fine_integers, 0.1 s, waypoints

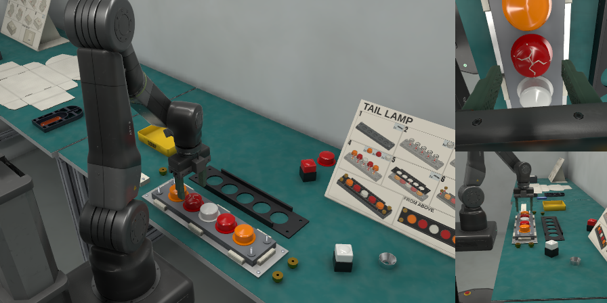R 340 59 92, 0 0 -100, 100 -1 0, 68. Base. Camera -335 -735 902, 60 58 -55, 69 -73 -2
34008,5906,9155,-22362,-22055,-49,6764,0,0,0

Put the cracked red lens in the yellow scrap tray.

34037,5871,8747,-22376,-22072,-98,6764,4,13,2
